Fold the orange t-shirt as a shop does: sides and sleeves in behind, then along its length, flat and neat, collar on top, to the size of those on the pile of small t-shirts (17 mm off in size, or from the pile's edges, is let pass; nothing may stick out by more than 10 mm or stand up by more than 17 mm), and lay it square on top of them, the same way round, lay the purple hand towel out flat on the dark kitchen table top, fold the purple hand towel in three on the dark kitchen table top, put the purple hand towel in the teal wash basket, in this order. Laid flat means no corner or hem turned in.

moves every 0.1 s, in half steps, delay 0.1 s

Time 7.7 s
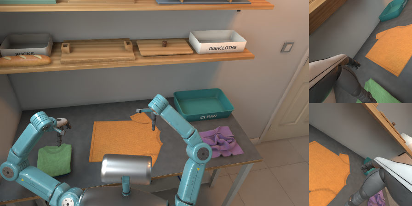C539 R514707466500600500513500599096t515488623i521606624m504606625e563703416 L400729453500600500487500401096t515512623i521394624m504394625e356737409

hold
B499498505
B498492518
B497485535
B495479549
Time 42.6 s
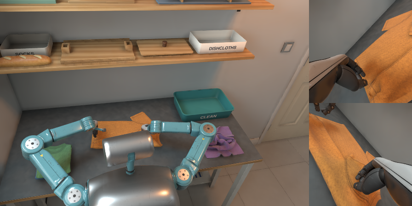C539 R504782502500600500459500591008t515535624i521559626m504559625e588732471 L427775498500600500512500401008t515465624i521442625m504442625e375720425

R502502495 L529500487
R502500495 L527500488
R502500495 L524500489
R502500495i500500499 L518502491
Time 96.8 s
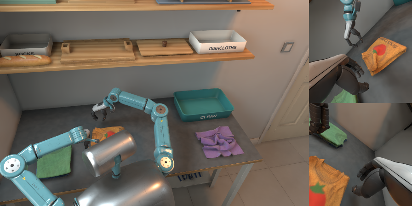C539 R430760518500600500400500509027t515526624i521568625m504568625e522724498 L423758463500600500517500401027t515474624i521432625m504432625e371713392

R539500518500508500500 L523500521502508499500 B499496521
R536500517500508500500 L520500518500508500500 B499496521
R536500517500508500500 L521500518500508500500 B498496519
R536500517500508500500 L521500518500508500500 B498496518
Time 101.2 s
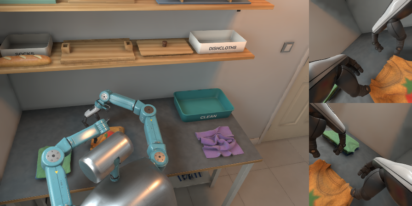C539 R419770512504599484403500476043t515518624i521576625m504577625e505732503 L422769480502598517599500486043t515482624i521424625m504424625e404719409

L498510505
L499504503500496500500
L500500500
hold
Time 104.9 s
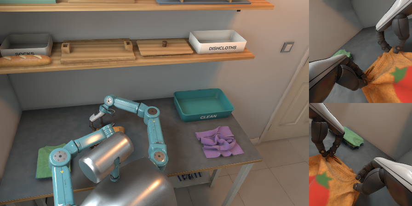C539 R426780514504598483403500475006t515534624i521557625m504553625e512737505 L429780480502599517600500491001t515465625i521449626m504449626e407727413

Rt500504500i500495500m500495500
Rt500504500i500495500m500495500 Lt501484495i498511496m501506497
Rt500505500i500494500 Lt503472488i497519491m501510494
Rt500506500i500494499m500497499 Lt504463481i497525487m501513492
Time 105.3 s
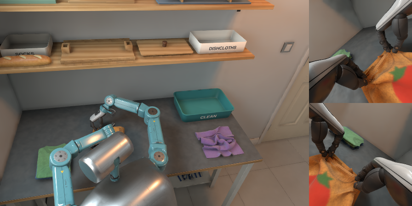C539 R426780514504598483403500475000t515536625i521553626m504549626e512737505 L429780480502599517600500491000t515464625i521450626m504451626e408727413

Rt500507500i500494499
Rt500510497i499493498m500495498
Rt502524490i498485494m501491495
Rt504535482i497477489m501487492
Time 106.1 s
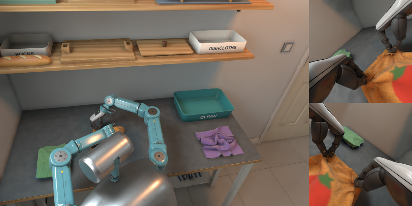C539 R426780514504598483403500475000t514539625i521544624m503548626e512737505 L429780480502599517600500491000t516462625i521451625m505452626e408727413

hold
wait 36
R500490500 L500490500
R501478502 L503478501
R503468501 L503470501
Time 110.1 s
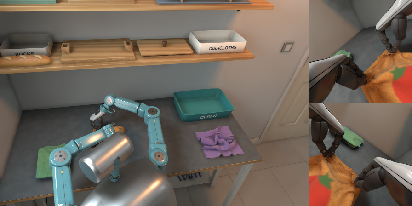C539 R426778514504598483403500475000t514539625i521544624m503548626e512736505 L429778480502599517600500491000t516462625i521451625m505452626e408726413

R503466503 L503468501
R503464503 L503464503
R505464502 L505462502
R505462502 L505462502
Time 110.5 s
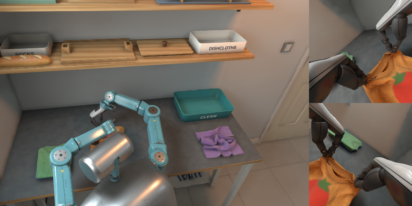C539 R426771514504598483403500475000t514539625i521544624m503548626e512734505 L430771480502599517600500491000t516462625i521451625m505452626e409723413

R506462504 L506464504
R506462504e499478496 L506462504e517468494
R506464504e499478496 L508464504e520460491
R506464504e499484496 L508464504
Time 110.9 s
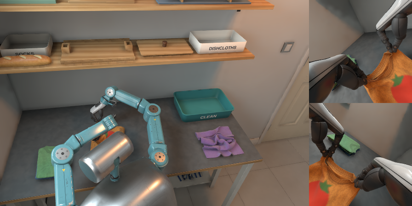C539 R428763515504598483403500475000t514539625i521544624m503548626e512731504 L431763481502599517600500491000t516462625i521451625m505452626e412719412

R506468504e499488496 L507468506
R506470504e497488497 L506470504
R508474504e499486496 L507474502
R504486500 L503486501
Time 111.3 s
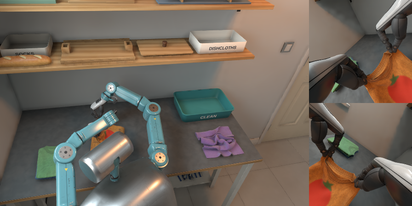C539 R429755516504598483403500475000t514539625i521544624m503548626e511727503 L433756482502599517600500491000t516462625i521451625m505452626e416713411

hold
hold
R499500503
hold
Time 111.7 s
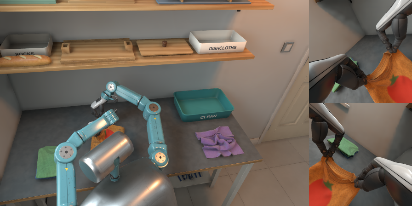C539 R429755516504598483403500475000t514539625i521544624m503548626e511726503 L433755482502599517600500491000t516462625i521451625m505452626e416713411

hold
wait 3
B498497500
B494490500
B488479500
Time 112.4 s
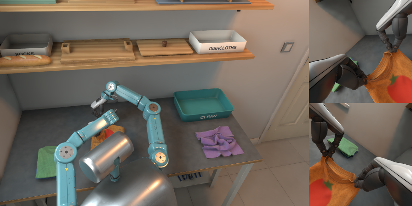C539 R430755516505598483403500475000t514539625i521544624m503548626e511726503 L433755482502599517600500491000t516462625i521451625m505452626e417713411

B482469500
R504500500 B476460500
B472454500
B470450500
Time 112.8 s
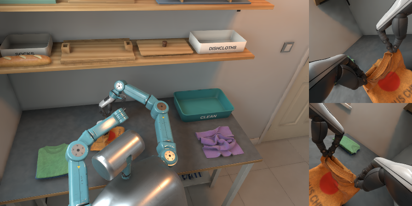C539 R447755521505598483403500475000t514539625i521544624m503548626e532726508 L450755486502599517600500491000t516462625i521451625m505452626e437713416

L503500501 B469447499
B468446499
B469447500
B471451500
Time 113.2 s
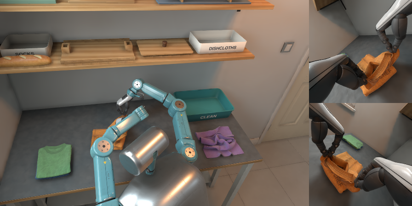C539 R474755528504598483403500475000t514539625i521544624m503548626e559726515 L478755494502599517600500491000t516462625i521451625m505452626e464713424

B474457500
B478464500
B483472500
B489482500
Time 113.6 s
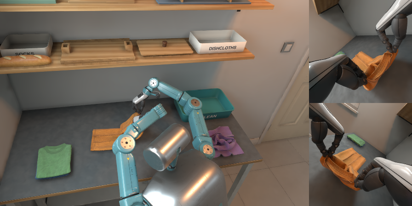C539 R493755532504598483403500475000t514539625i521544624m503548626e575726519 L497755498501599517600500491000t516462625i521451625m505452626e480713428

B496492500
hold
hold
hold
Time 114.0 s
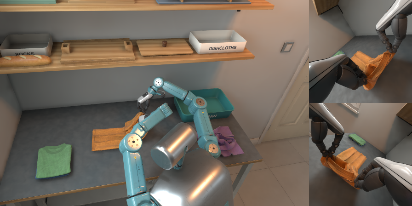C539 R499755534504598483403500475000t514539625i521544624m503548626e580726521 L502755500502599517600500491000t516462625i521451625m505452626e486713429

hold
hold
hold
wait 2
R501510497 L501510497
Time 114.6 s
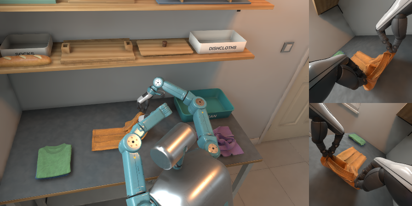C539 R499755534504598483403500475000t514539625i521544624m503548626e580726521 L502755500502599517600500491000t516462625i521451625m505452626e486713429

R500520496 L500520496
R500528494 L500528494
R501530491 L499530492
R501532491 L501532491
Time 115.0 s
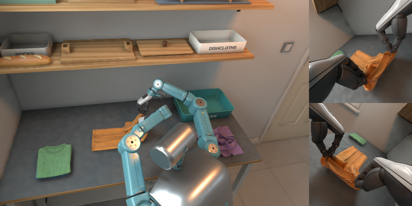C539 R499759533504598483403500475000t514539625i521544624m503548626e582729521 L502760499502599517600500491000t516462625i521451625m505452626e483715429

R502532493 L502532493
R502528493 L502528493
R500524494 L500522494
L500514496
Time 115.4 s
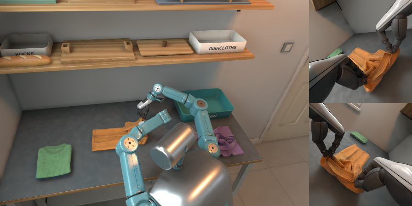C539 R499765531504598483403500475000t514539625i521544624m503548626e584731522 L502765497502599517600500491000t516462625i521451625m505452626e482717430

R500504500
hold
hold
hold
B497497500
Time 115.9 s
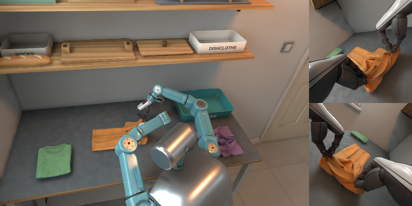C539 R499767531504598483403500475000t514539625i521544624m503548626e584732522 L502767497502599517600500491000t516462625i521451625m505452626e481718430

B489488500
B479477499
R506498500 B473471499
B475473499
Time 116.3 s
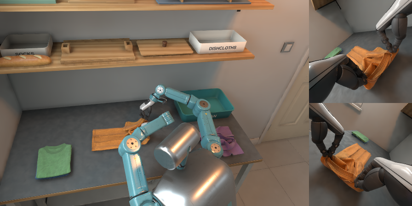C539 R506767531505598483403500475000t514539625i521544624m503548626e591732522 L509767497502599517600500491000t516462625i521451625m505452626e488718430

B484482500
hold
hold
hold
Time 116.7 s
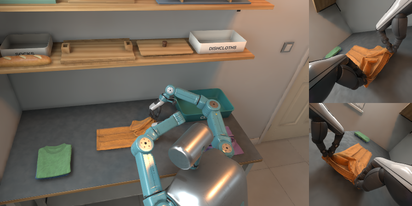C539 R518767532504598483403500475000t514539625i521544624m503548626e603732523 L521767498502599517600500491000t516462625i521451625m505452626e499718431

hold
hold
hold
hold
R502508499 L502508499
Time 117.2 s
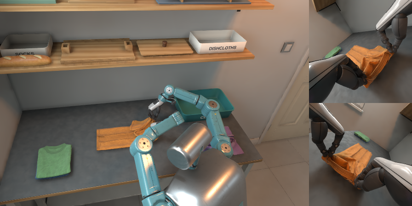C539 R517767532504598483403500475000t514539625i521544624m503548626e602732523 L520767498502599517600500491000t516462625i521451625m505452626e499718431

R502516499 L502516499
R503522501 L503522501
R504524500 L504524500
R504526500 L504526500
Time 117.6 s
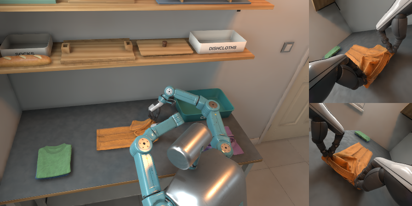C539 R517770532504598483403500475000t514539625i521544624m503548626e604734523 L521771498502599517600500491000t516462625i521451625m505452626e499720432

R504526500 L504528500
R504526500 L504528500
R504526500 L504526500
R504524500 L504522500
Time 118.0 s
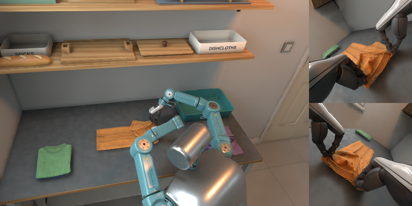C539 R518776532504598483403500475000t514539625i521544624m503548626e605737524 L522776498502599517600500491000t516462625i521451625m505452626e499723433

R503518501 L504518500
R502510499 L502510499
R500504500
hold
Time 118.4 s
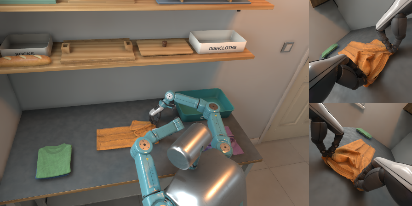C539 R519779532504598483403500475000t514539625i521544624m503548626e606738524 L522779498502599517600500490000t516462625i521451625m505452626e499725433

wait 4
Rm502487492 L501502502t504465482
R502502499t505527487i499490494m502493494 Lt502473488i498517492m499506495
R503504501t502507496i500507501m501506499 L502504499t500492496i500498499m499493499
R503504501t501492499i501516501m500513500 L502504499t499507499i500487500m500487500
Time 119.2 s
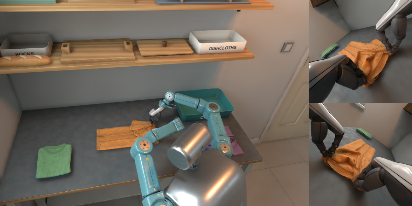C539 R519780532504598483403500475000t514541624i520547624m505550626e606738524 L523780498502599517600500491000t516462624i521450626m504452625e499725433

R503504501t501487501i501517501m500514500 L503504501t500510500i500485500m501486500
R504504500t501486501i501517500m500512499 L503504501t499512501i500486499m500487500
Rt500493501i500512500m500505500 L503504501t500506501i500494500m500494501e499512503
R502502499t500499500m500501500 L502502499t500501500i500499500e497516503
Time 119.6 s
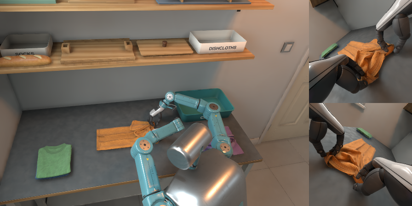C539 R520780532504598483403500475019t515530624i521564625m504564625e606739524 L523780498502599517600500491018t515470624i521435625m504437625e499725433

L502502499i500502500e499510503
Ri500501501m500499500 Lt500499500e501504502
Ri500499501 Li500501500
Ri500498501
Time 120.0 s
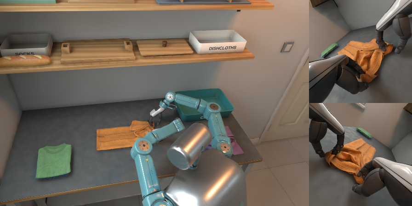C539 R520781532504598483403500475023t515529624i521570625m504565625e607739524 L523781498502599517600500491021t515471624i521435625m504435626e499728434

Ri500498500
Ri500498500
Ri500498500 B497495500
B489484500
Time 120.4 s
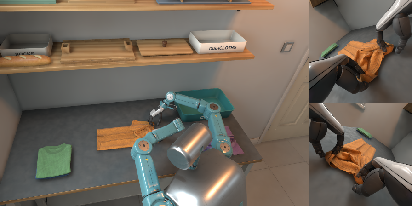C539 R520781532504598483403500475022t515529624i521567625m504565625e607739524 L523781498502599517600500491021t515471624i521435625m504435626e499728434

R503500501i500499500 B482474500
Ri500499500 B480471500
B485477500
hold
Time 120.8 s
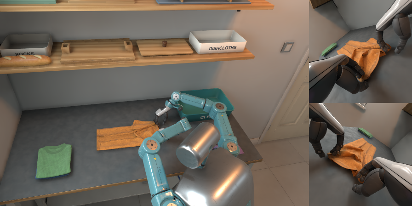C539 R533780535504598483403500475021t515529624i521565625m504565625e621739527 L537781500502599517600500490021t515471624i521435625m504435626e513728437

hold
hold
hold
hold
